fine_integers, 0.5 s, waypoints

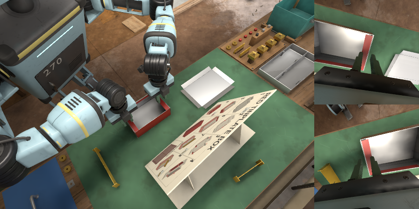R 446 -63 67, 1 0 -100, 38 92 0, 23. L 513 95 69, 0 0 -100, 38 92 0, 23. Base. Camera 767 -234 725, -33 39 -86, 85 51 -10
44591,-6326,6702,6105,30747,-42,2277,51342,9500,6873,6117,30812,-19,2304,0,0,0

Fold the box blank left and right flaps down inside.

44578,-6634,4840,6125,30790,-150,2300,51423,9863,4900,6148,30883,90,2300,-6,10,2
